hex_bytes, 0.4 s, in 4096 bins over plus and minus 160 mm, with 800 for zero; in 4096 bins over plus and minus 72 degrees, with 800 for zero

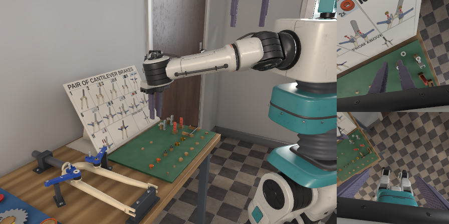R 326 43 1093, 0 100 0, 94 0 34, 128. L -53 438 1058, 0 100 -1, 74 1 67, 27. Base. Camera 513, 0 37 93, 100 -1 0

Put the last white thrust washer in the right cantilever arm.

80080080080080080000089698698C7F6802826CA3800800800
